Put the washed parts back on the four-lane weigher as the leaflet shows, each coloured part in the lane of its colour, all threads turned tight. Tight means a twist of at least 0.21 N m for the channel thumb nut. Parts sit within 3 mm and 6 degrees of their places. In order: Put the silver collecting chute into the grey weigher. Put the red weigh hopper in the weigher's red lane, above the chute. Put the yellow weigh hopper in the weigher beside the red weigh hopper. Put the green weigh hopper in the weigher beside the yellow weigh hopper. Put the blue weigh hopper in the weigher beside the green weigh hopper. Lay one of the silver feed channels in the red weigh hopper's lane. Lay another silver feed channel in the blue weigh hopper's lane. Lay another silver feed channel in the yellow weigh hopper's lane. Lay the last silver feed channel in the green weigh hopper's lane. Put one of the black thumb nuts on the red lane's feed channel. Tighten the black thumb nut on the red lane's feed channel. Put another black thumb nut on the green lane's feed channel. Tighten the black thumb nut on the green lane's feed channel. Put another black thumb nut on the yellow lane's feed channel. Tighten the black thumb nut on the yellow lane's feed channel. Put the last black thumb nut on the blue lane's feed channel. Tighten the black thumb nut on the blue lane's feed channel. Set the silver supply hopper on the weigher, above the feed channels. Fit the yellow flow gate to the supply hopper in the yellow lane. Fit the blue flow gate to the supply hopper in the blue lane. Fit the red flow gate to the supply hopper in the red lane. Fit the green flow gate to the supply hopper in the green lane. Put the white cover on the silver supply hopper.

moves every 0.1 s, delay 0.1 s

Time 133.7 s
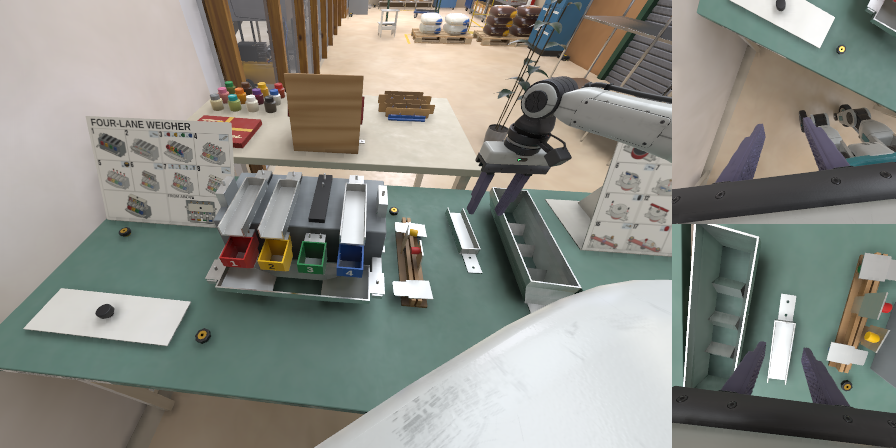C546 R593617366500600500400500506057e620538297 L398570247500600500589500546061e375525179 E473546

R499548500
R500536500e495504507
R500524500e496501507
R500512501
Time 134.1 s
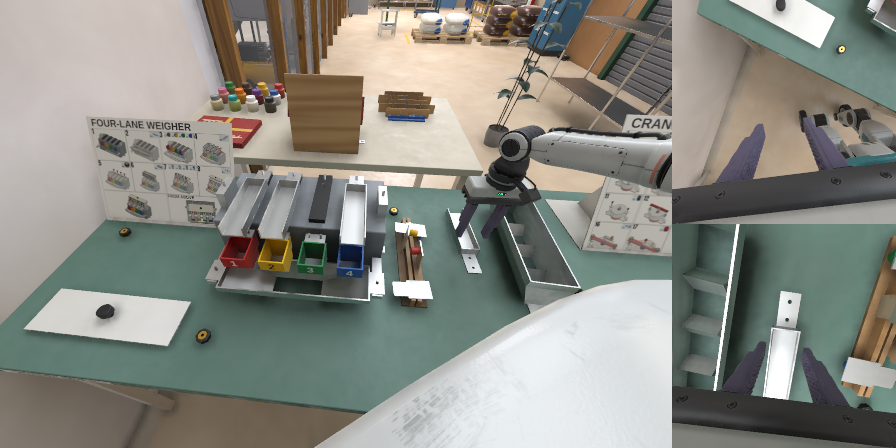C546 R593635365500600500400500506057e618541300 L398570247500600500589500546061e375525179 E473546

hold
hold
hold
R500505499
R500512499
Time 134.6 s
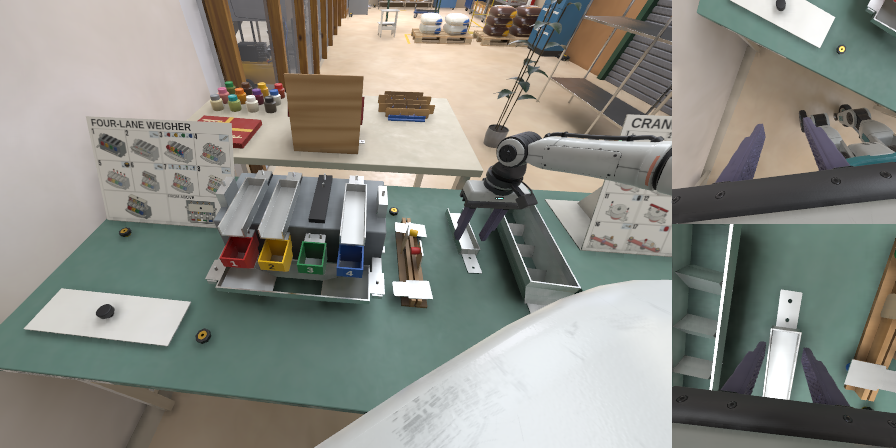C546 R593636366500600500400500506057e618541300 L398570247500600500589500546061e375525179 E473546

R501515500
R501515500500499501500
R500513500
R500510500500500500500
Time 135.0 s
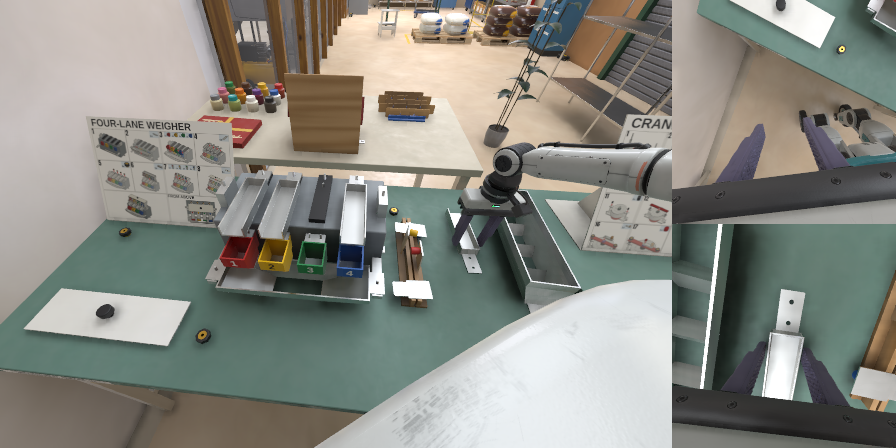C546 R593642365499600500400499506057e616542302 L398570247500600500589500546061e375525179 E473546

R500505500
hold
R500500500
hold
R500500500500500500496
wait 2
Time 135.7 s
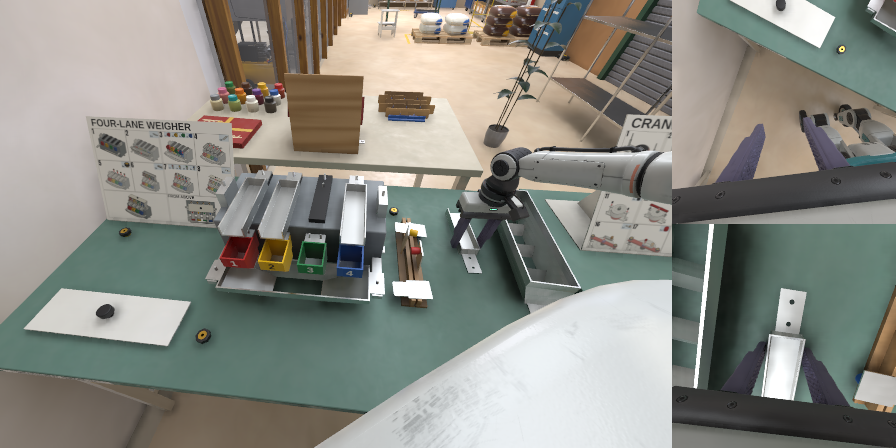C546 R593644365500600500400500506057e616543302 L398570247500600500589500546061e375525179 E473546

hold
R500500500500500500496
hold
R500500500500500500496
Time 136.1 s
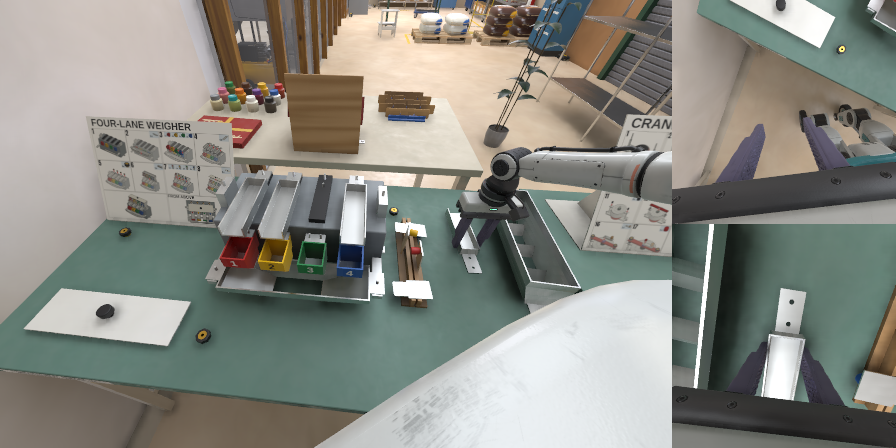C546 R593644365500600500400500506050e616543302 L398570247500600500589500546061e375525179 E473546

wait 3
R500493500
R500484500
R500473500
R500464500
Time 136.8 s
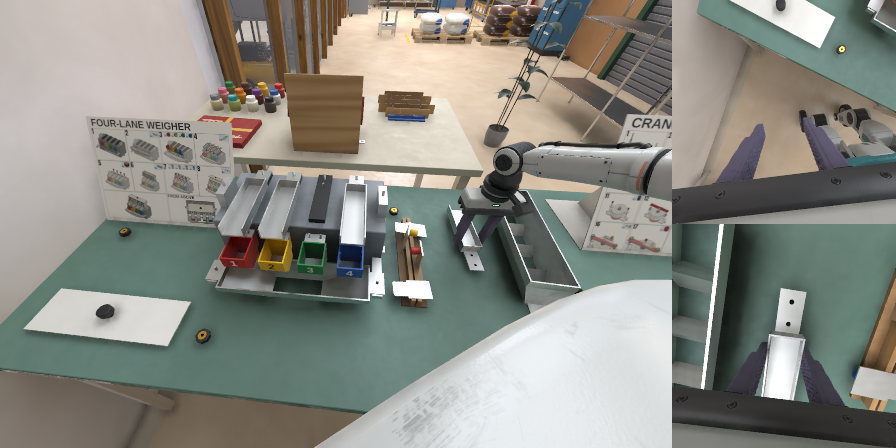C546 R593638365500600500400500506050e618541300 L398570247500600500589500546061e375525179 E473546

R500454500
R500446500
R500441500
R499441500500501500500
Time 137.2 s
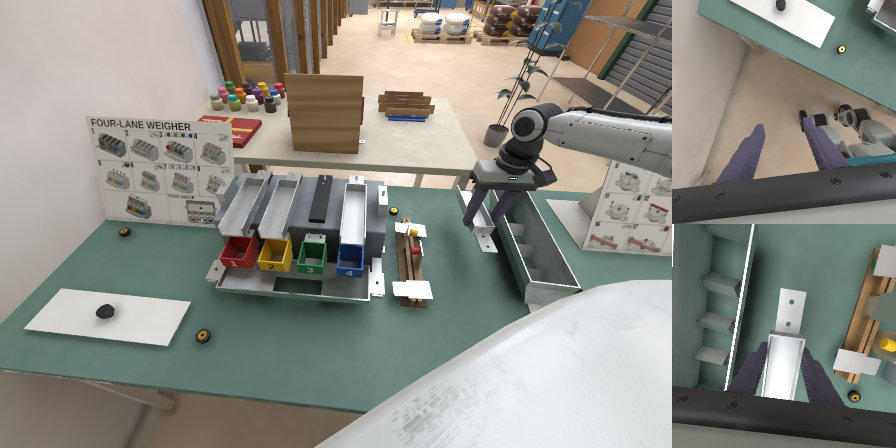C546 R593615365500600500400500506050e621538296 L398570247500600500589500546061e375525179 E473546

R493442500500506500500
R486445500499512500500
R475457500499521500500
R467471500500529500500
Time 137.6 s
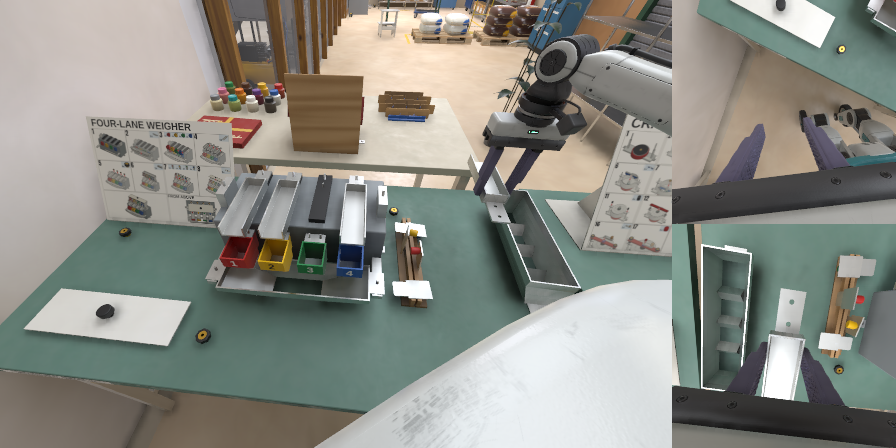C546 R587592365499600500403500525050e619536298 L398570247500600500589500546061e375525179 E473546

R464482500500532500500e488494515 Le500501500
R464488500500532500500
R464490500500532500500
R464492500500533500500
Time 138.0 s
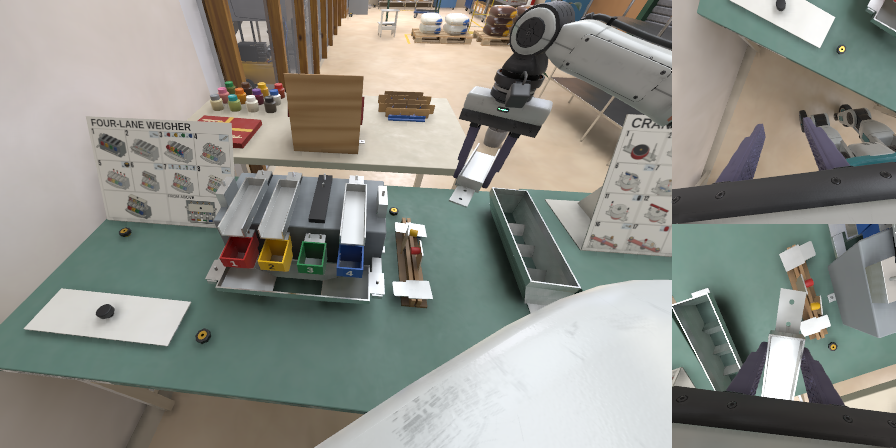C546 R571586365500600500426500567050e614534305 L398570247500600500589500546061e375525179 E473546

R464492500500533500500
R463493500500533501500
R463494499501533501500
R464496499500533500500
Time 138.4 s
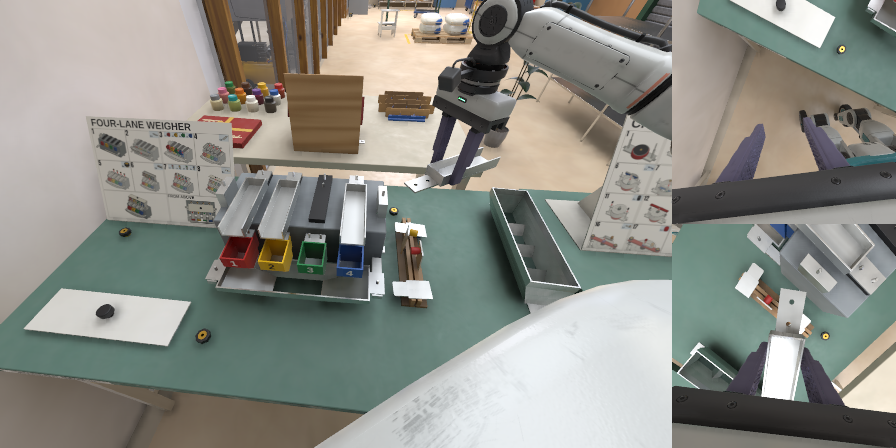C546 R556583365499600500467500594050e606533312 L398570247500600500589500546061e375525179 E473546

R464497500500532500500e481494514
R464498500500532500500
R464498500500533500500
R465498500500533500500
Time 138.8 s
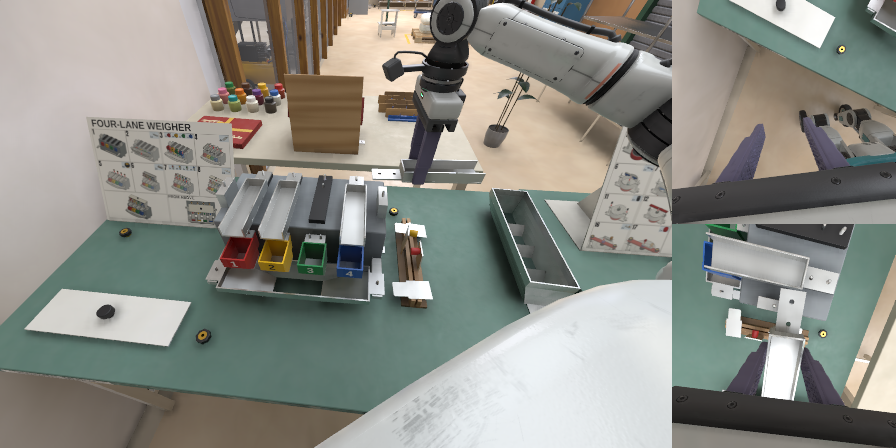C546 R540582365500600500516500599050e597531319 L398570247500600500589500546061e375525179 E473546

R465499500500533500500
R464500499500533500500
R464501500500533500500e475496510
R464502500501533500500e473495510
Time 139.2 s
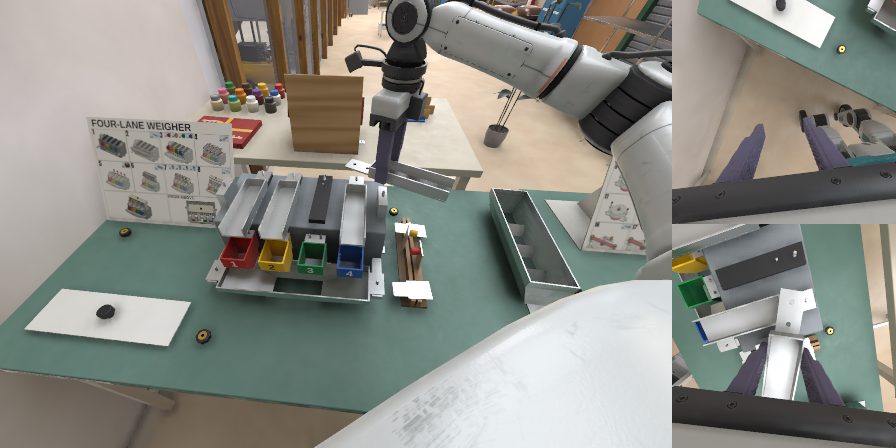C546 R524582365500600500561500579050e585530324 L398570247500600500589500546061e375525179 E473546

R465503500501533500500e473498509
R464504499500532501500e471500509
R464505499500532501500e469500508
R464505500500533500500e469500506
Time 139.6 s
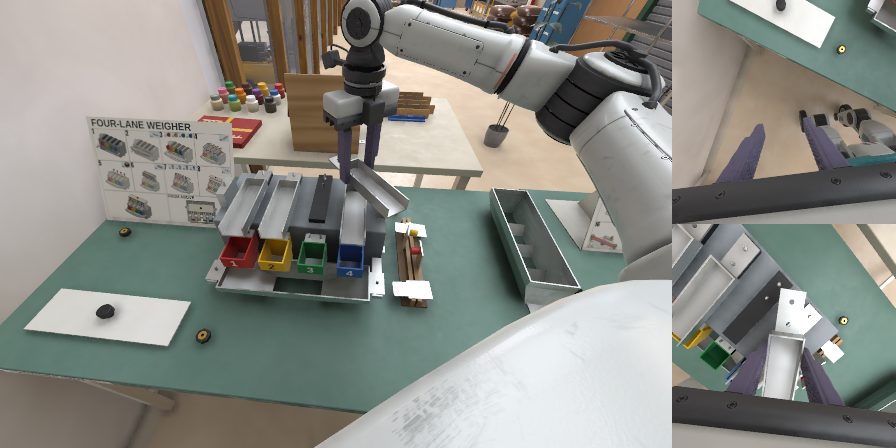C546 R508584365500600500591500540050e572529328 L398570247500600500589500546061e375525179 E473546

R466505500500532500500e469500505
R468505499500529500500e471498503
R475509499500523500500
R482511500500517501500
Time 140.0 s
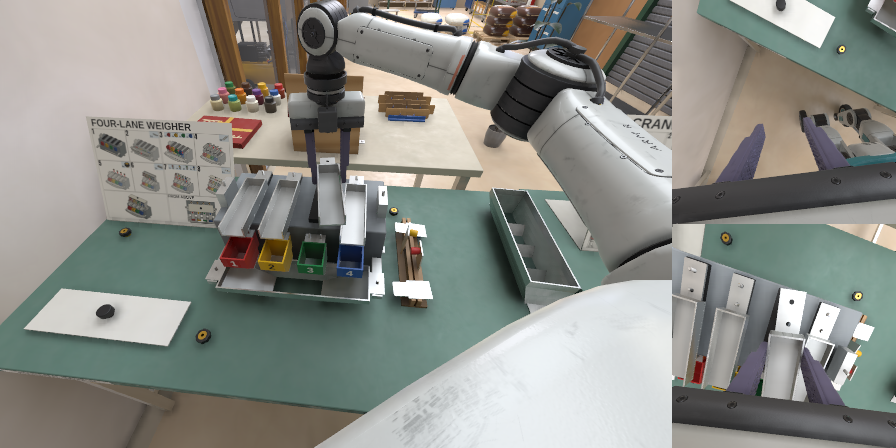C546 R495587365501600500600499499050e560530330 L398570247500600500589500546061e375525179 E473546

R491514500500509501500
R497513500
R500507499
hold
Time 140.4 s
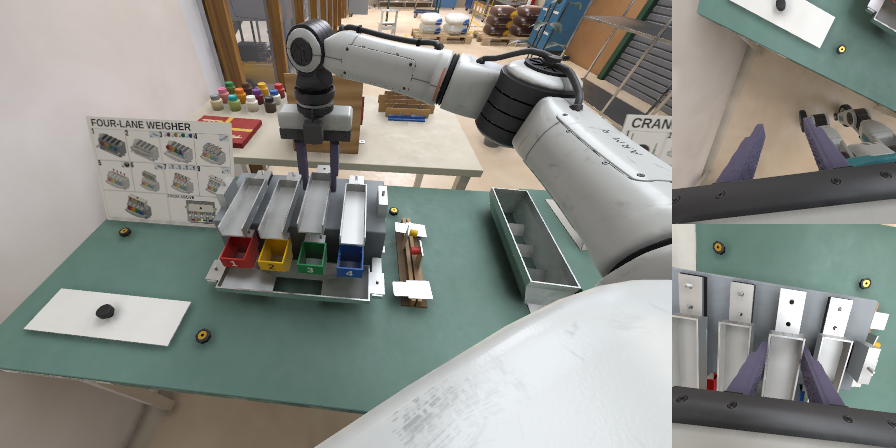C546 R492592365500600500600500491050e558532330 L398570247500600500589500546061e375525179 E473546

R500499500
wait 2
R500501500500501500500
R500503501
R500504501
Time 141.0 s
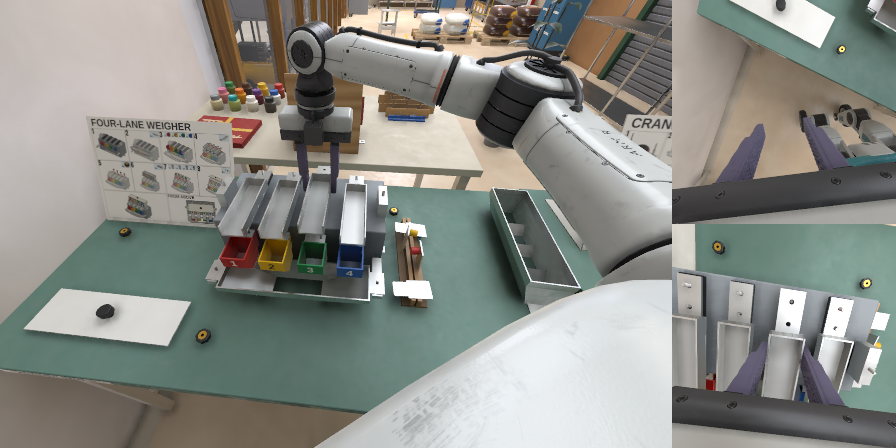C546 R492593365500600500599500490050e558533330 L398570247500600500589500546061e375525179 E473546

R500504500499500499500
R500505499
R500505499500500500500
R500506500
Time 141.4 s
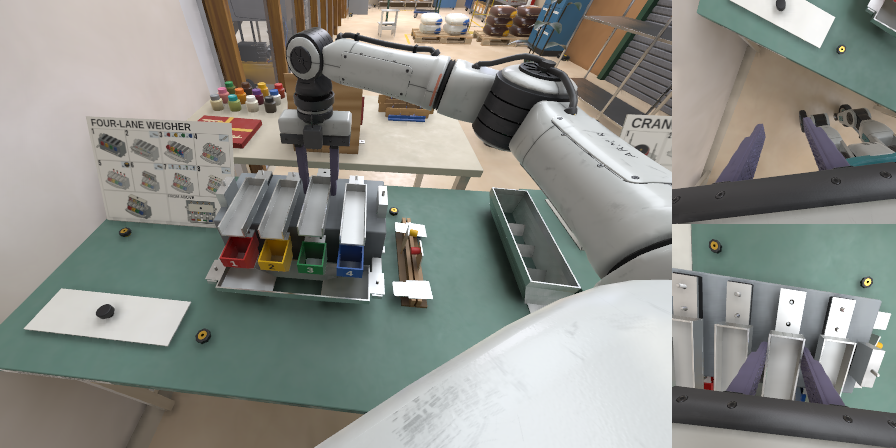C546 R492595365501600500599499490050e558534330 L398570247500600500589500546061e375525179 E473546

R500506500
R500506500
R500506500
hold
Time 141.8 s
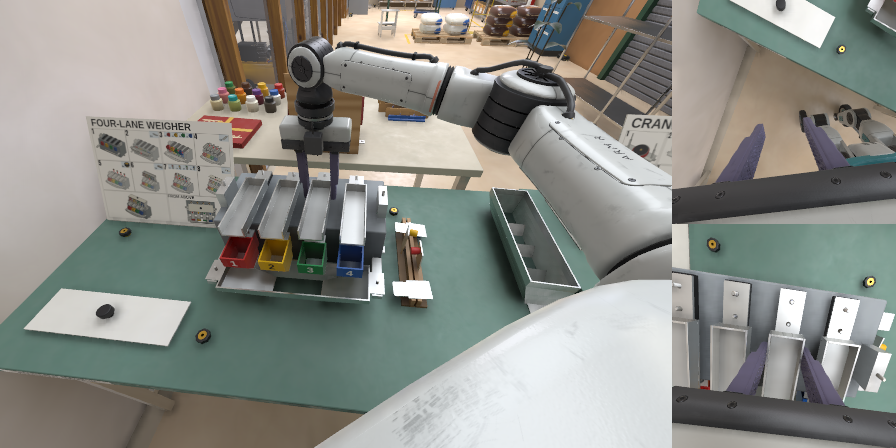C546 R492598365501600500599499490050e558535330 L398570247500600500589500546061e375525179 E473546

hold
hold
R500500500500500500511
hold
hold
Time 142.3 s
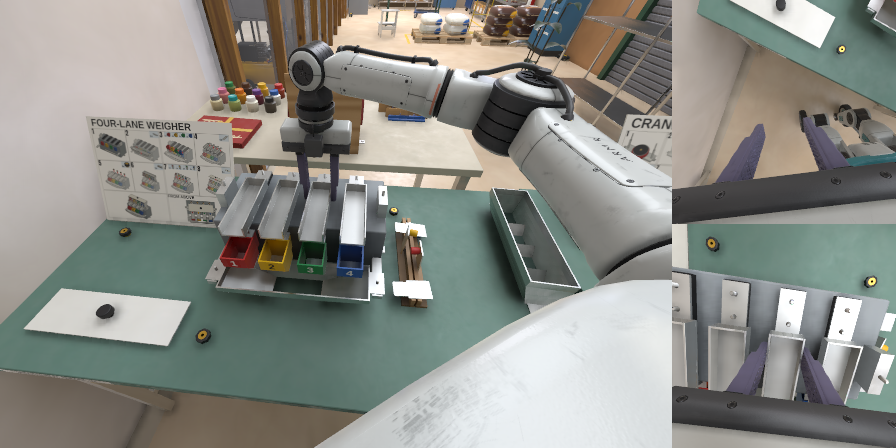C546 R492598365501600500599499490051e558535330 L398570247500600500589500546061e375525179 E473546

hold
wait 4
R500494500
R500487499
R502478498
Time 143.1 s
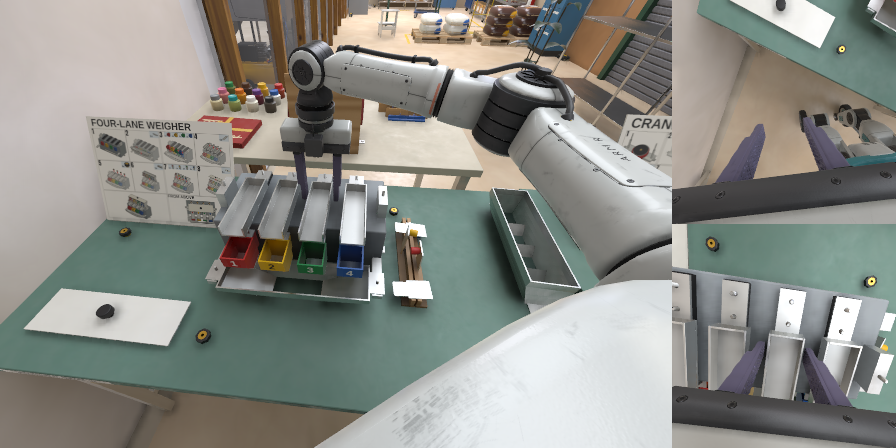C546 R492597365501600500599499490061e558534330 L398570247500600500589500546061e375525179 E473546

R506474495
R518478486
R531485477e538494496
R536492474e541496494
